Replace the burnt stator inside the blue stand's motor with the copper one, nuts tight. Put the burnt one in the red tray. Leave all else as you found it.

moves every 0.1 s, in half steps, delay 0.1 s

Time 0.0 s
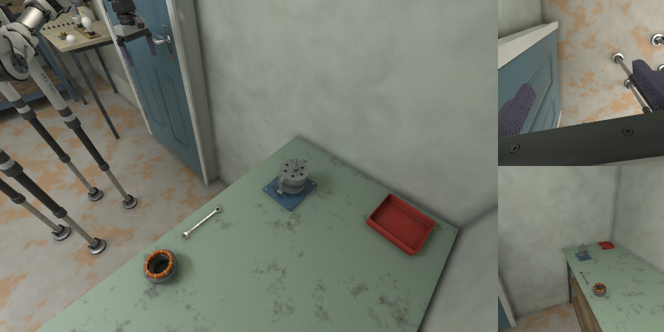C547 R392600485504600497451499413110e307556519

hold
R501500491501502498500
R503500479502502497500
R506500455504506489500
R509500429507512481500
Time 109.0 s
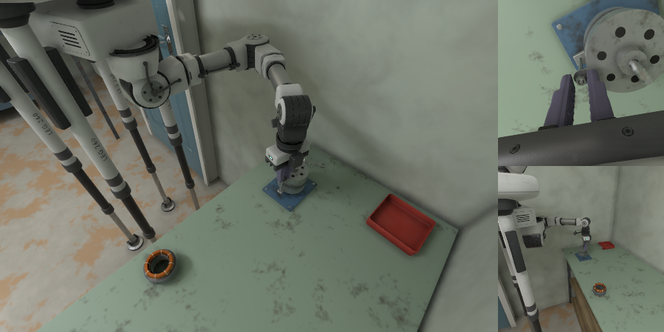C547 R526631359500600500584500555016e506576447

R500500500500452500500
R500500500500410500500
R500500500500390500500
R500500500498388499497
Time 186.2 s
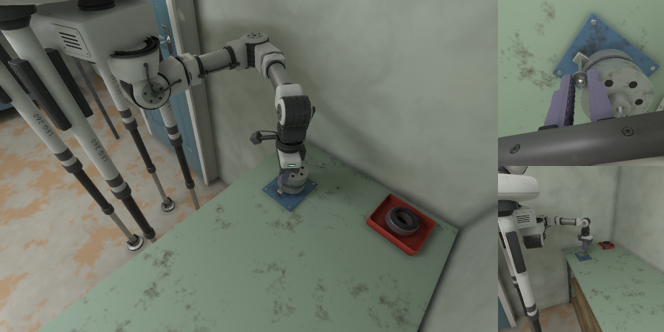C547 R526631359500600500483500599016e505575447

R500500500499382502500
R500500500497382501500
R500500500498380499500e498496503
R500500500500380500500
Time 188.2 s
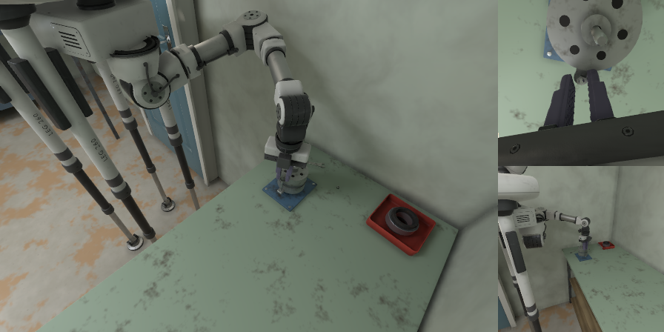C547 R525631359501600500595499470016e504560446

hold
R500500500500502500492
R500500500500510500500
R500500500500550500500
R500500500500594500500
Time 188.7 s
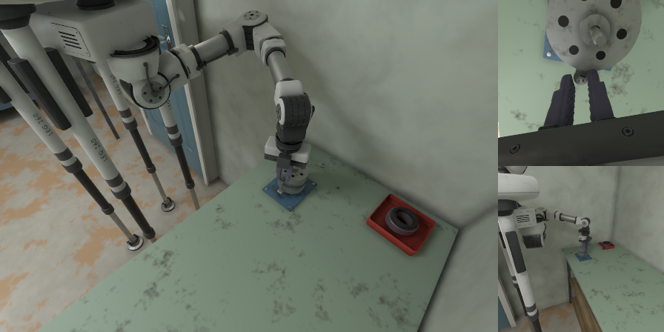C547 R526631359501600500589499455015e504560446

R500500500502616501500e503524502
R500500500502618501500
R500500500500618500500
R500500500500620500497
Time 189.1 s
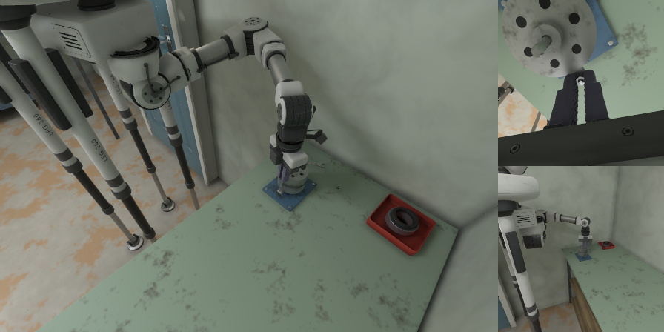C547 R526631359500600500533500406009e504564446

R500500500501620498500
R500500500501618498500e503520499
R500500500502618501500
R500500500502620501500
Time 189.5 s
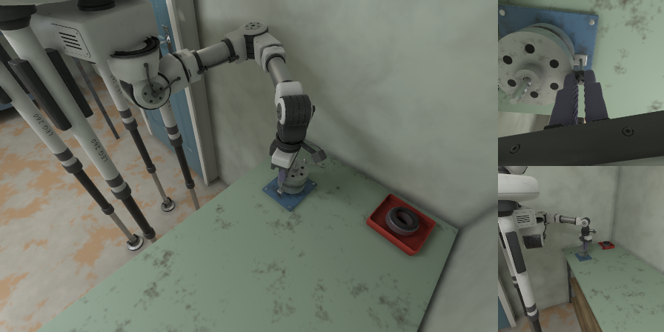C547 R526631359500600500447500415009e505568447

R498500499500620500500
R498500499500620500500
R498500499500618500500
R498502499501618498500e502518501
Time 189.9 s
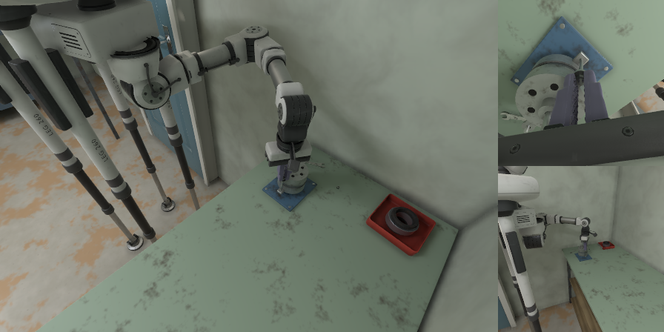C547 R526631359499600500400499500009e505571447

R498502499501620498500
R498502499502620501500
R498502499502620501500
R498502499502620501500
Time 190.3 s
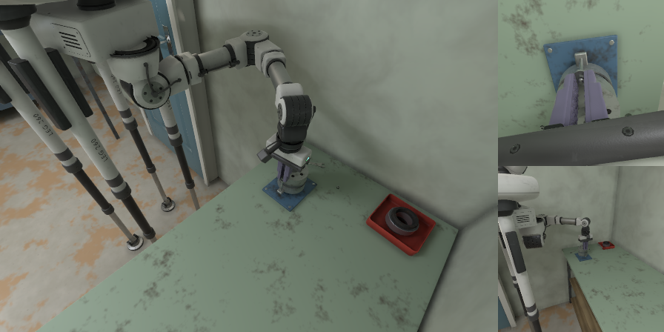C547 R526631359500600500430500571009e505573447

R498502499502618501500e502514501
R498502499500618500500
R498502499500620500500
R498502499502620501500
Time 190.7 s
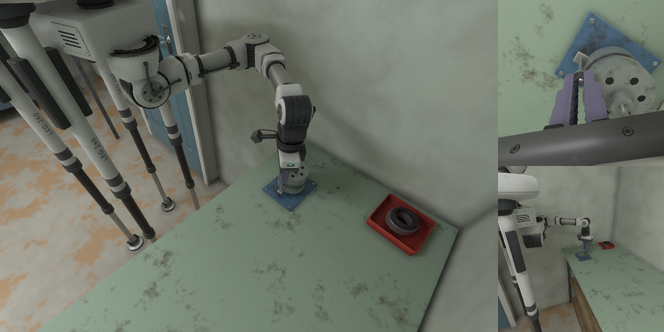C547 R526631359500600500512500599009e506575447

R498502499502618501500e502510497
R498502499500610500500
R498502499500570500500
hold
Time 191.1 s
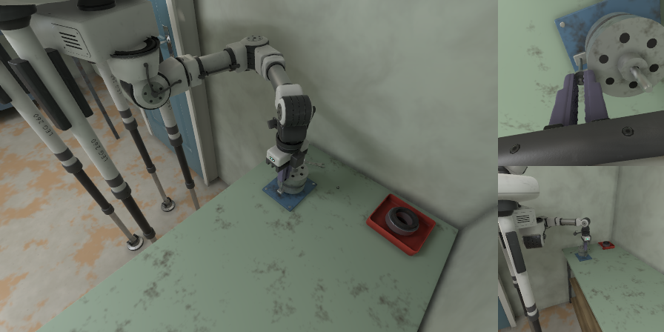C547 R526631359500600500581500559009e506577447

R498502499500504500500
hold
hold
R498502499500498500507
R498502499500488500500
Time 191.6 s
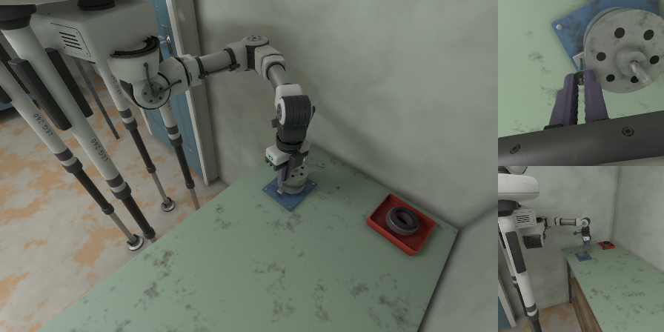C547 R526631359500600500584500554009e505577447

R498502499500448500500
R498502499500404500500
R500500500500384500500
R501498503499380502500
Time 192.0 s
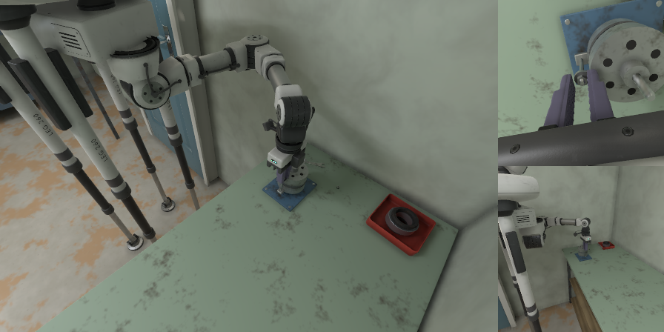C547 R525632359501600500558499581016e506576447

R502500501497380501500e498500503
R500500500498380499500
R500500500500382500500
R500500500500382500500
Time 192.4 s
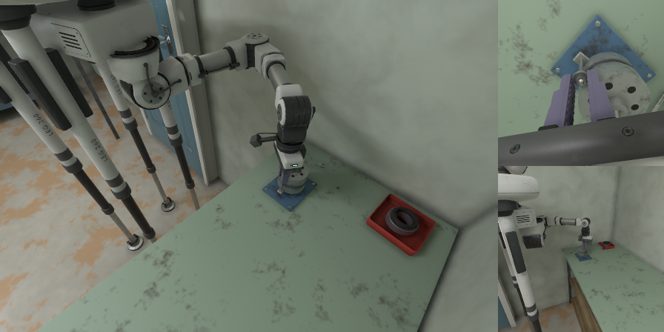C547 R526632359500600500462500592016e506574447

R500500500498380499500
R500500500497380501500
R500500500497382501500
R500500500500382500500
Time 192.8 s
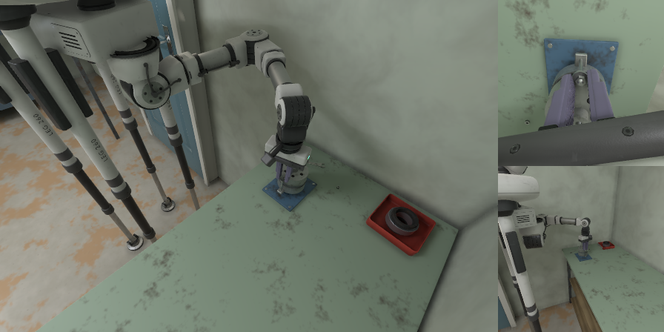C547 R526632359500600500407500538016e505572447

R500500500500380500500
R500500500497380501500e498496499
R500500500497382501500
R500498500500382500500
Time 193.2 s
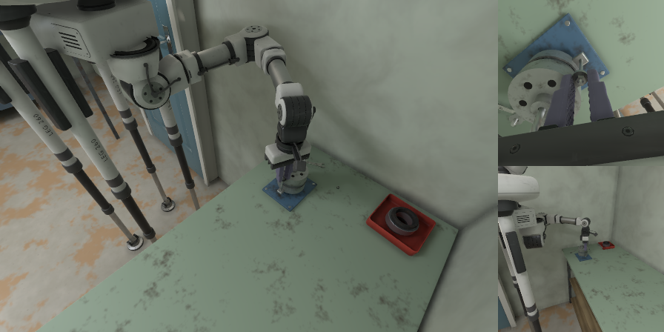C547 R526632359500600500413500451016e505570447

R500498500500380500500
R500500500498380499500
R500500500498382499500
R500500500499382502500e500492500
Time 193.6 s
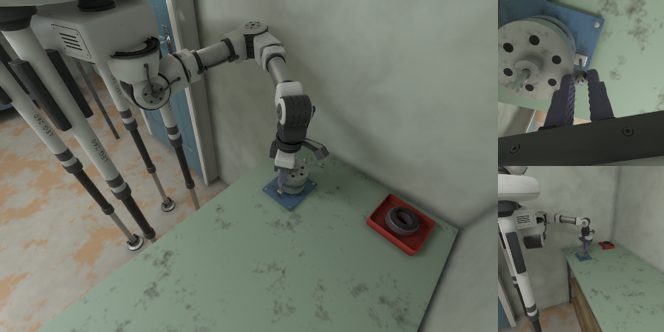C547 R526631359500600500484500401016e504567447

R500500500499380502500
R500502500500380500500
R500500500500382500500
R500498500498390499500
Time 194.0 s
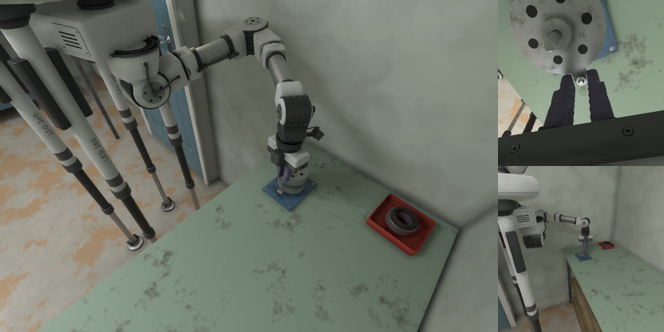C547 R525632359500600500575500434016e504562446

R500500500498430499500
hold
hold
R500500500500500500500
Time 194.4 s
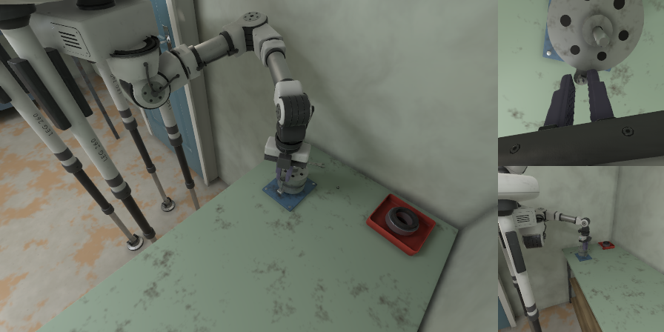C547 R526632359501600500595499470016e504561446

hold
R500500500500500500492
hold
R500500500502510501500
R500500500502552501500
R500500500500596500500
R500500500500614500500e501524505
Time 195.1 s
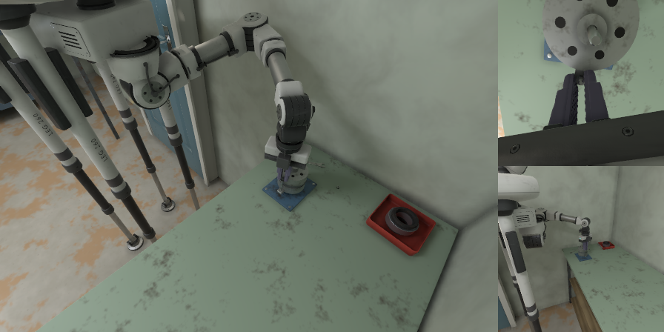C547 R526632359500600500589500455009e504561446

R500500500500618500497
R500500500500620500500
R500500500501620498500
R500500500501618498500
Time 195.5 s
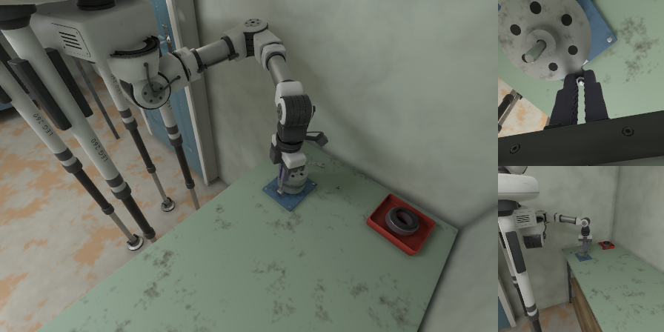C547 R526632359500600499522499402009e504566447

R500500500502618501500e504518498
R500500500502620501500
R498500499500620500500
R498500499500618500500
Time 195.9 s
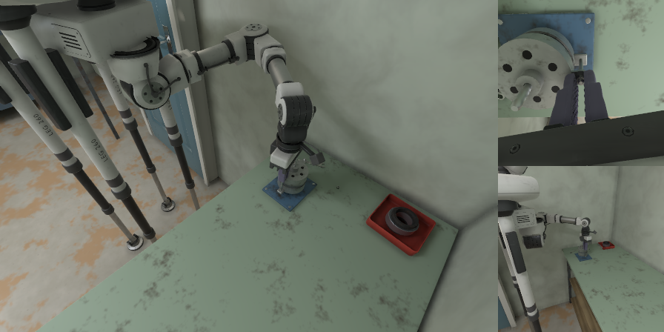C547 R526632359499600500437500422009e505569447

R498500499500618500500
R498500499500620500500e502518501
R498500499500620500500
R498500499500620500500
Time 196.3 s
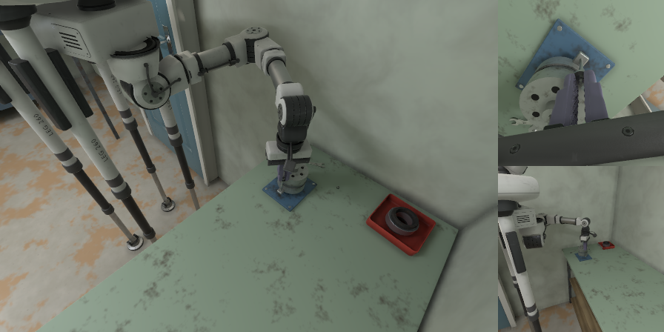C547 R526632359499600500400499500009e505572447

R498500499501620498500
R498500499503618499500
R498500499502618501500e502514501
R498500499502620501500
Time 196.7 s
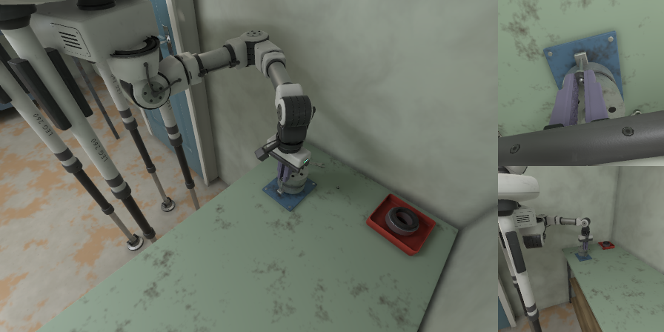C547 R526632359500600501438500578009e505573447

R498500499500620500500
R498500499500618500500
R498500499502618501500e501508498
R498500499502620501500
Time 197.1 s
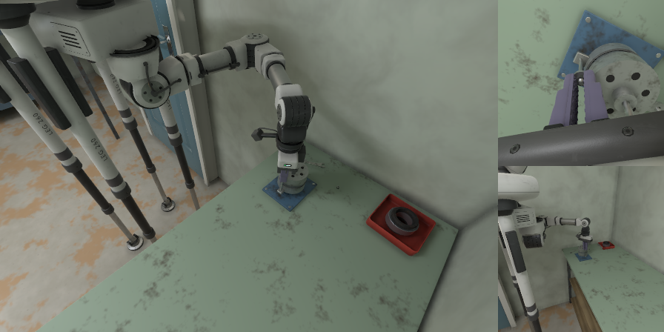C547 R526632359500600500523500597009e505575447

R498502499502612501500
R498500499500570500500
R498500499500524500500
hold
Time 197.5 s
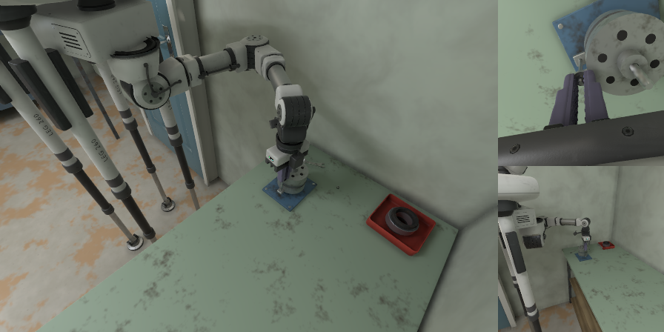C547 R526632359500600500584500555009e506577447

hold
R498500499500498500507
R498500499500490500500
R498500499500448500500
R498500499500404500500
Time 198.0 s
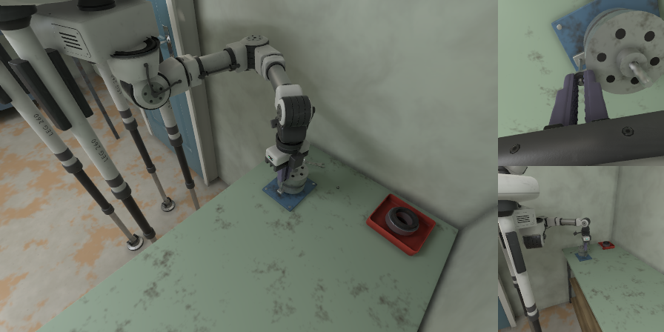C547 R526632359500600500579500561014e506576447

R500502500500384500500e501498498
R502502501497380501500
R500500500497380501500
R499498502500380500500
